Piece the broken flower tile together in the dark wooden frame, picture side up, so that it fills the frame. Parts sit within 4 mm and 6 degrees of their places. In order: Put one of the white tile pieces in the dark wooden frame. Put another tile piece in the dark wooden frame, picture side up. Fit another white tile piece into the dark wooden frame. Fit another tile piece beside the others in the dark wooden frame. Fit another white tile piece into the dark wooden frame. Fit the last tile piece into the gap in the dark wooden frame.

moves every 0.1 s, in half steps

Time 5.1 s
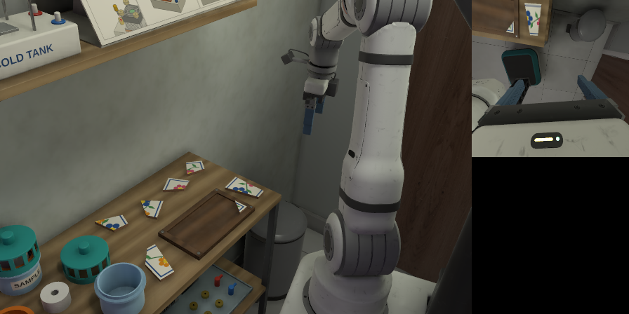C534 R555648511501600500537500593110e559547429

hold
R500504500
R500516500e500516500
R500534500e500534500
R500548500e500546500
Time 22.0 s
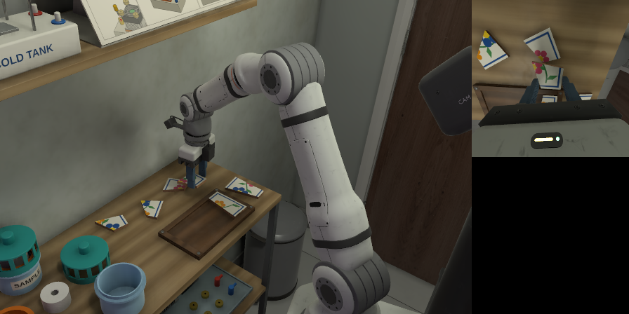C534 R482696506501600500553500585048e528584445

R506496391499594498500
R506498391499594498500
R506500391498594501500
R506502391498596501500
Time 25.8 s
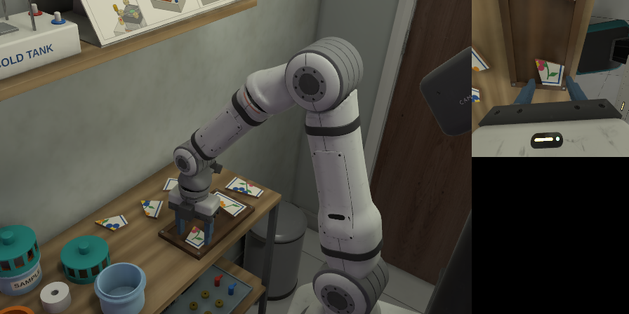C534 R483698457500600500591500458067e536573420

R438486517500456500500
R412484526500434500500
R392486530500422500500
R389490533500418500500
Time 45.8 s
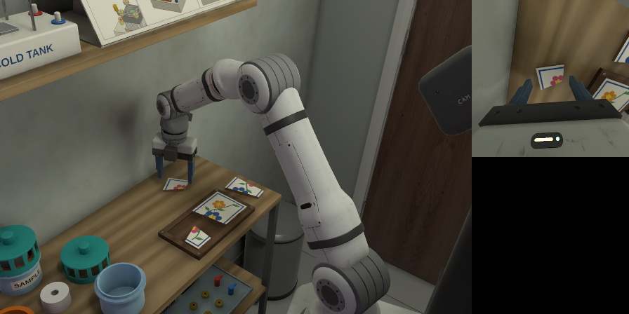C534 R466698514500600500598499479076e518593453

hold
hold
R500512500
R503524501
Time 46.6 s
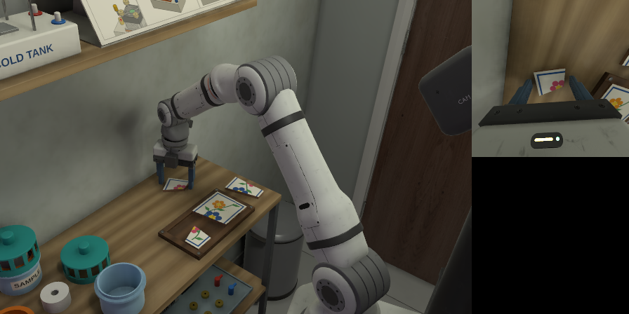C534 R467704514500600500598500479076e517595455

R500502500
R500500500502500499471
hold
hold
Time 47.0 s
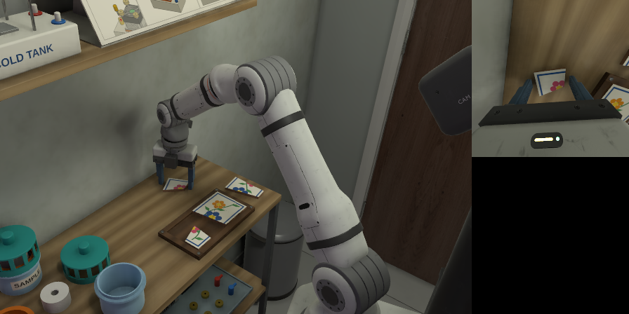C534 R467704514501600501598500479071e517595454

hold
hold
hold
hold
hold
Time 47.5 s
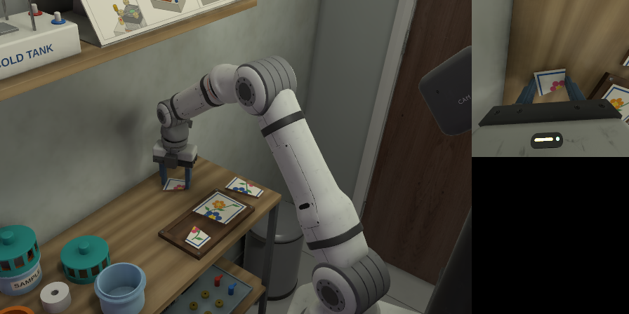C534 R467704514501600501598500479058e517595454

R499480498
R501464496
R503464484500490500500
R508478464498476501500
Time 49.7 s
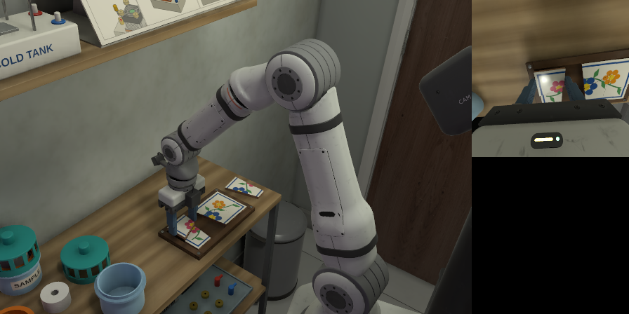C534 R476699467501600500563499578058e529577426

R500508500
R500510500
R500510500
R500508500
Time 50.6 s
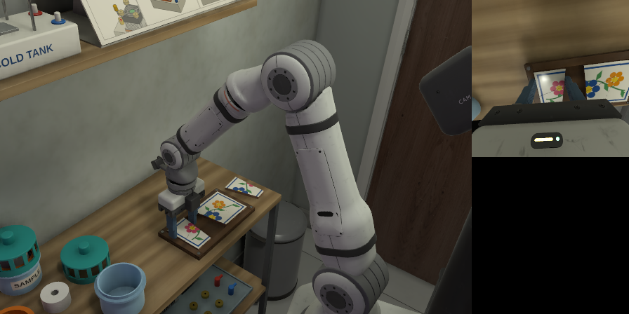C534 R476702467501600500563499578058e528577427

R500502500500502500510
R500502500501502502507
hold
hold
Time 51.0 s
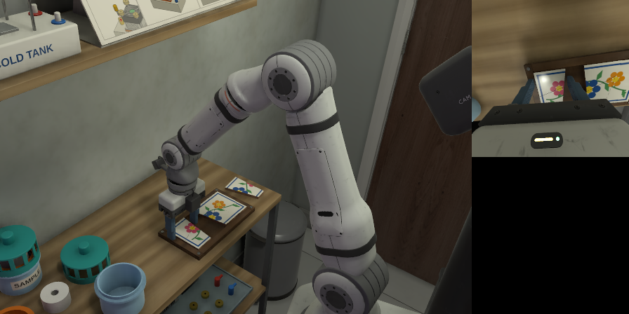C534 R476702467500600500563500578068e528577427

hold
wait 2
R500488500
R503476501500500500540
R510472512500510500540
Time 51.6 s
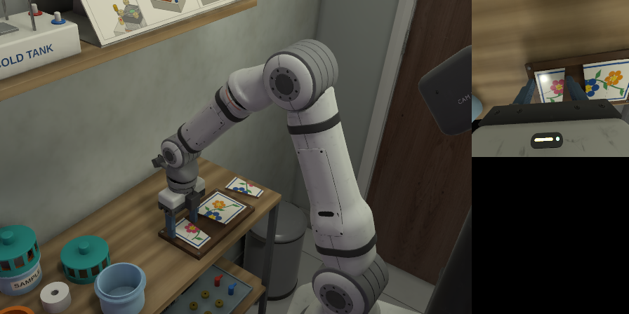C534 R476700467500600500563500578065e529577427

R524480528500524500540
R547484556500548500540
R570484583500570500537
R584484600500584500500
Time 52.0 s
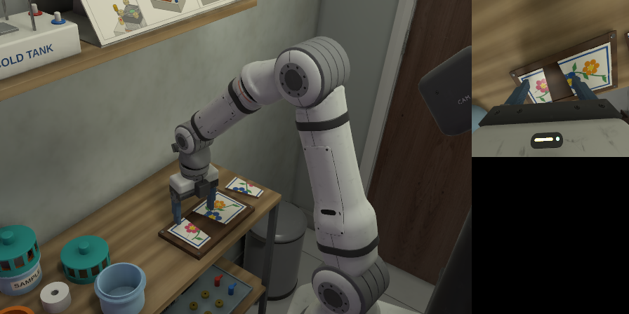C534 R485696477500600500583500555091e534576429

R587490605500590500500
R587494605500592500500
R589498604500590500500
R587504603499588498500
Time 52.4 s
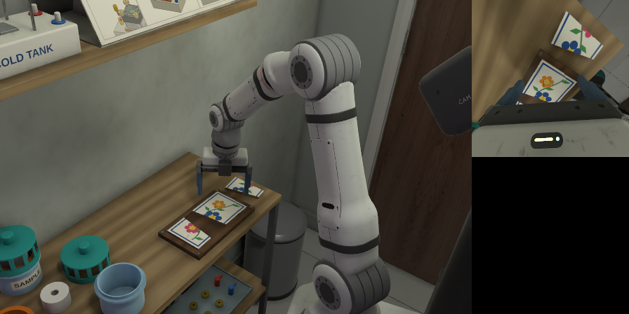C534 R500695495500600500600500504110e540577437

R581510596499584498500
R563512574501564497500
R540510546502540499500
R517510522502518499500
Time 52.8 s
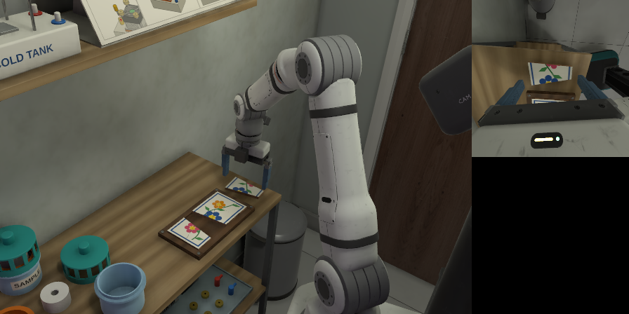C534 R515697512500600500588500452110e543580446

R504512507
R501510502
hold
hold
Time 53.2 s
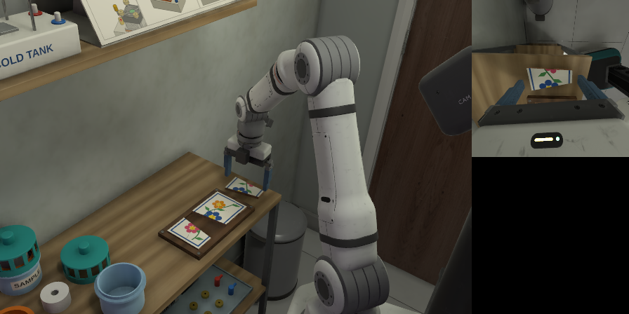C534 R516698513500600500587500450110e542581447

hold
R499512498
R499524496499500498500
R499530496
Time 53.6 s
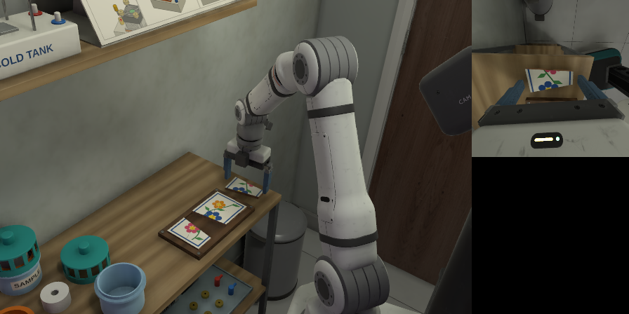C534 R516701513501600500587499450110e542582448

R499524498
R500514500
R500506500
hold
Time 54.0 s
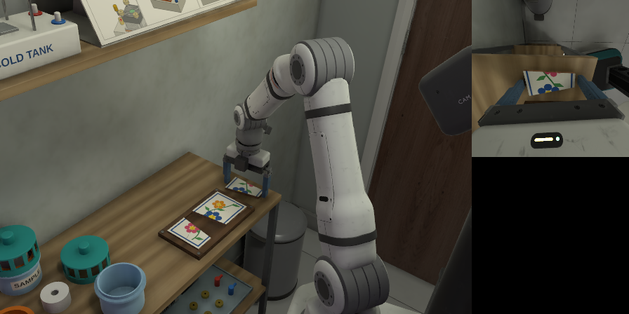C534 R515704513501600500587499450110e541583450

R500500500500500500478
R500500500
hold
hold
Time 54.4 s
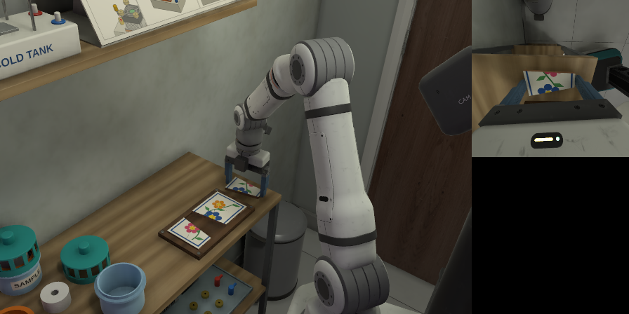C534 R515704513501600500587499450099e541583450

hold
hold
R500480500
R499464498
R496464495503490501500
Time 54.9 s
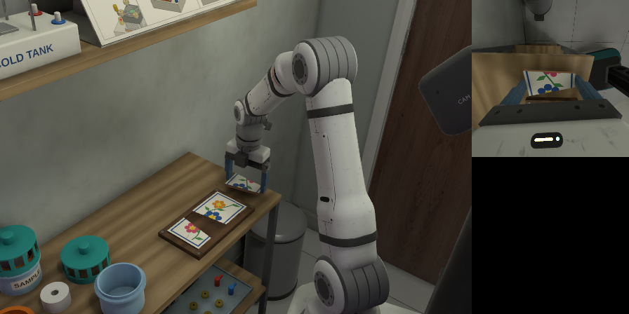C534 R515700513501600500587499450099e542582448

R492482488502474499500
R485492478500450500500
R477492467500428500500
R473490460500414500500
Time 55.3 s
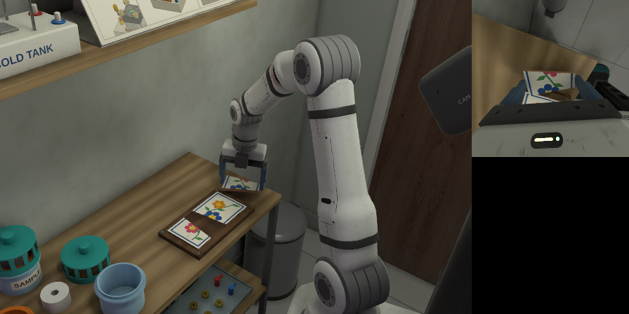C534 R512698508501600501599499487099e542580444

R472490458499410498500
R472492458497410499500
R472494458498408501500
R472496458500408500500
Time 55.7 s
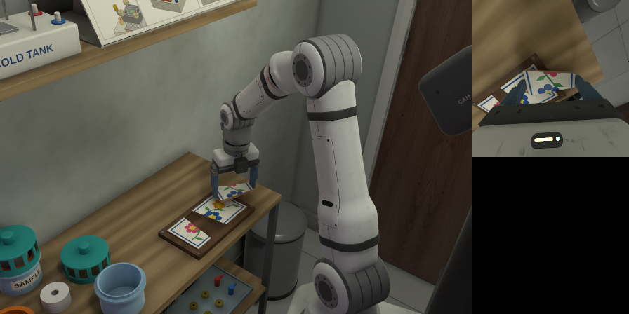C534 R506696500501600500588499548099e541578439

R470496457500408500500
R470496457500408500500
R472496458498408501500
R472498458500408500500
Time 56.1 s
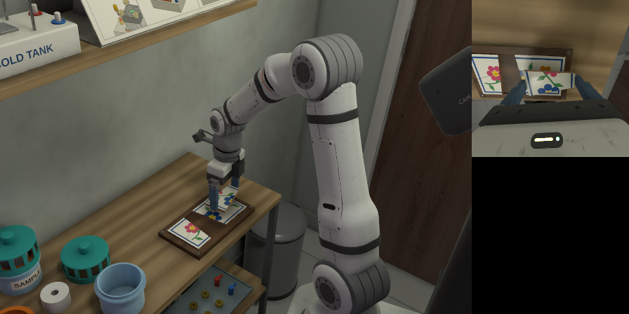C534 R501696491501600500541499591099e540576434

R472500458499408498500
R472500458499408498500
R472500458498408501500
R472502458498408501500
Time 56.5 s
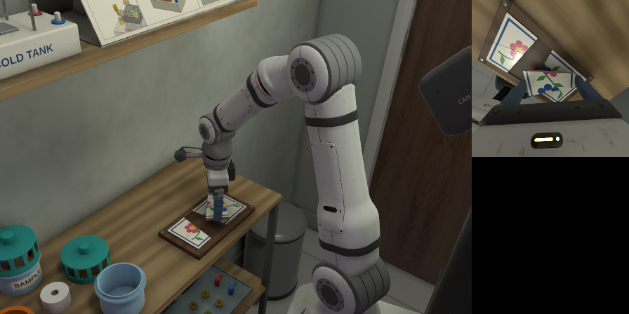C534 R495696483501600500479500598099e538575430

R472504458500410500500
R472506458500412500500
R473504462500416500500
R480504471500436500500
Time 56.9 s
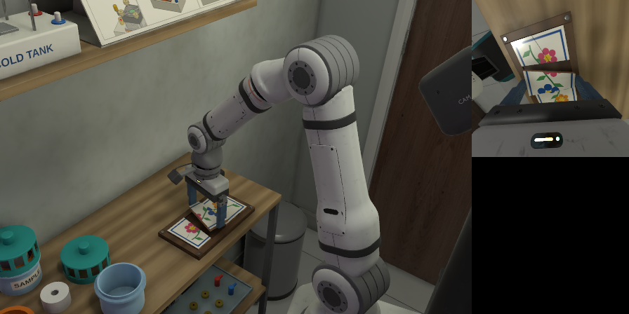C534 R489697475501600501427500569099e536575427

R488504481500458500500
R495508491498480501500
R497510499
R500508500500500500500
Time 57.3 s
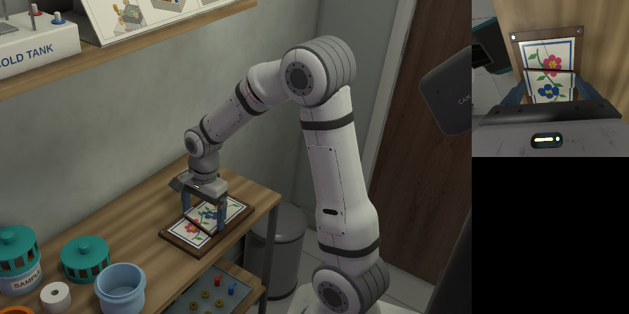C534 R488699474501600500419501559099e535575427

hold
hold
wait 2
R500500500
R500502500498500501500
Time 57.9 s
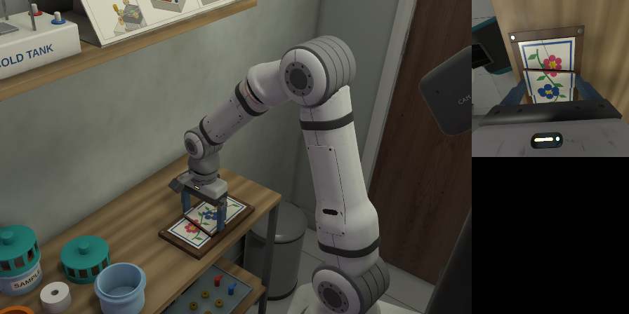C534 R488699473501600500419501559099e535575427

R500506500
R500508500
R500508500
R500510500
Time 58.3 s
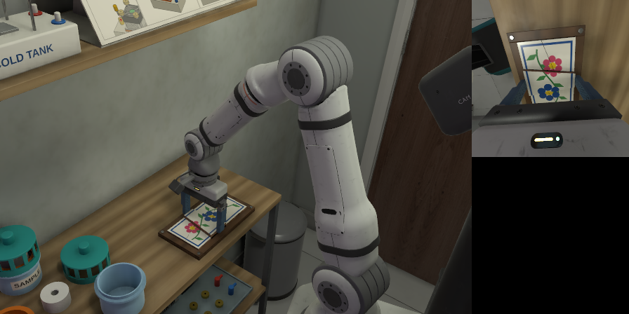C534 R488701473501600500419501559099e534576428

R500508500
R500506500
hold
R502502499
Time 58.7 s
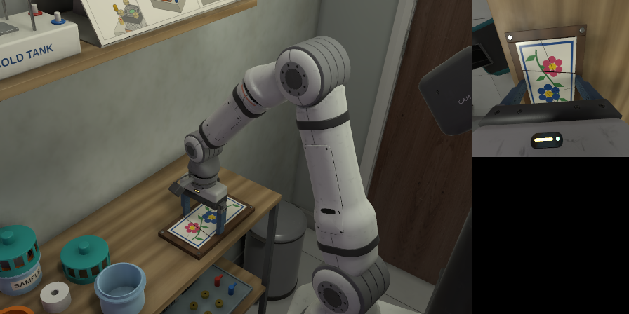C534 R488702473501600500419501559099e533576429

hold
hold
R500500500
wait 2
R500502500500500500510
R500502500500500500507
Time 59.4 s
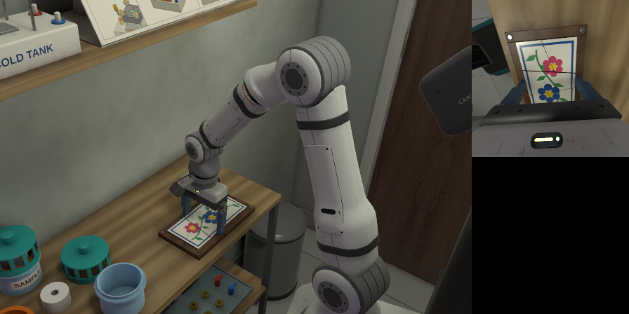C534 R488702473500600500419500559099e533576429

hold
hold
hold
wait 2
R500484500
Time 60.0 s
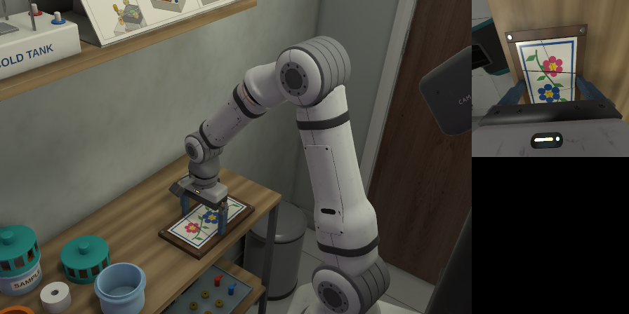C534 R488702473501600500419501559106e533576429

R501470497500500500505
R506460494
R514460485
R527440473
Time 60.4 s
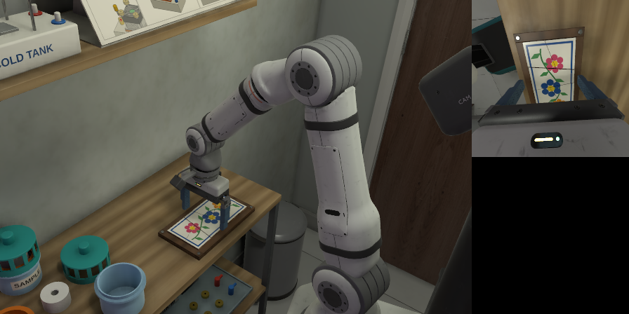C534 R489696472501600500419501559110e538574425

R538414461
R546398454
R547402456
R535426466
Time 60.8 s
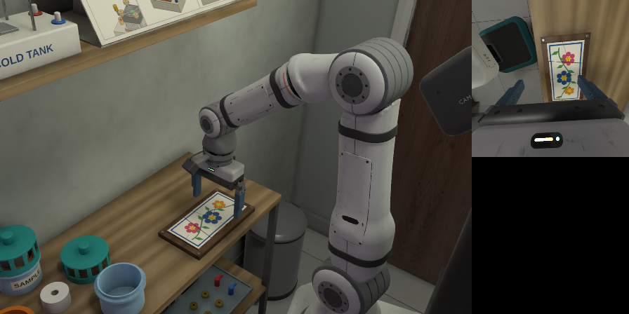C534 R498678464500600500419500559110e553569409

R523452478
R510478491
R503492497
hold
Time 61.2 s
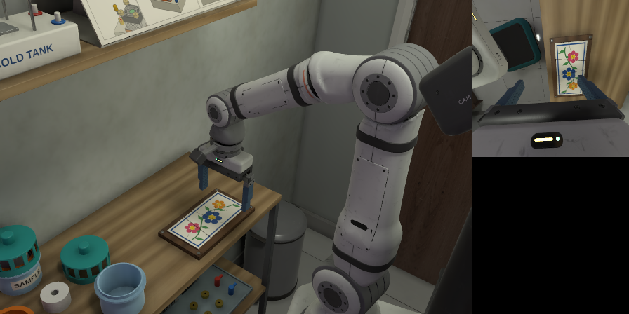C534 R501671461501600500419500559110e559569404

hold
hold
hold
hold
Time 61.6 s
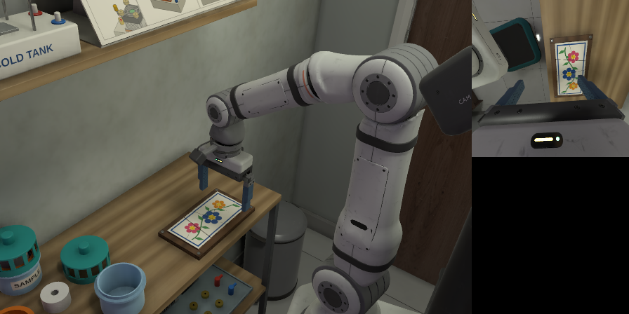C534 R501671461501600500419501559110e559569404

hold
hold
hold
hold
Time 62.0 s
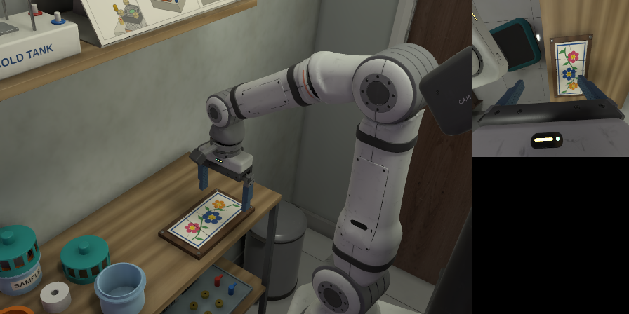C534 R501671461501600500419501559110e559569404

done
